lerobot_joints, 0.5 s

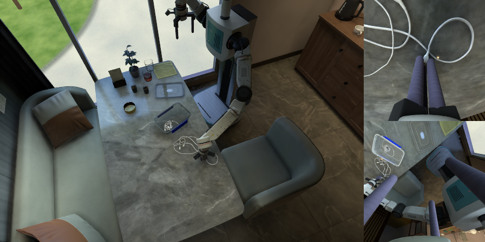R joints 146 17 80 88 99 124 -152, 427 37 1351, 0 0 -100, 0 -100 0, 116. L joints 64 57 104 47 -69 -89 53, 646 639 766, 0 0 -100, -61 79 0, 11. Torso joints 750. Camera 1035 1133 2218, -25 -49 -84, -86 51 -5
{"right_j1.pos": 145.5, "right_j2.pos": 17.0, "right_j3.pos": 80.5, "right_j4.pos": 88.0, "right_j5.pos": 99.2, "right_j6.pos": 124.2, "right_j7.pos": -152.2, "right_grip.pos": 100, "left_j1.pos": 64.4, "left_j2.pos": 57.1, "left_j3.pos": 104.1, "left_j4.pos": 47.5, "left_j5.pos": -68.7, "left_j6.pos": -89.2, "left_j7.pos": 53.1, "left_grip.pos": 9, "t1.pos": 749.5}

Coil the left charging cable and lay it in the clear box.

{"right_j1.pos": 145.5, "right_j2.pos": 17.0, "right_j3.pos": 80.5, "right_j4.pos": 88.0, "right_j5.pos": 99.2, "right_j6.pos": 124.2, "right_j7.pos": -152.2, "right_grip.pos": 100, "left_j1.pos": 65.7, "left_j2.pos": 58.4, "left_j3.pos": 103.6, "left_j4.pos": 49.4, "left_j5.pos": -67.9, "left_j6.pos": -90.8, "left_j7.pos": 54.5, "left_grip.pos": 6, "t1.pos": 749.6}
